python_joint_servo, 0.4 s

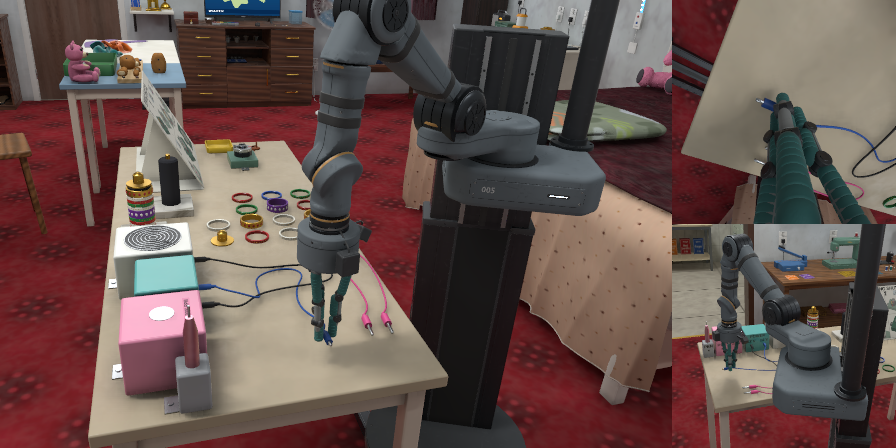R joints 48 -10 44 128 -1 8 -50, 394 -297 56, 1 -1 -100, 16 -99 1, 15. Torso joints 801. Base. Camera 1216 -186 652, -90 -11 -43, -14 99 5
arm.servo_j([0.841, -0.175, 0.776, 2.243, -0.026, 0.132, -0.868])
arm.gripper.move(0.015)
torso.move(0.801)
base.move(0.000, 0.000, 0.000)

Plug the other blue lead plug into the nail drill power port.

arm.servo_j([0.826, -0.032, 0.766, 2.133, -0.070, 0.277, -0.491])
arm.gripper.move(0.000)
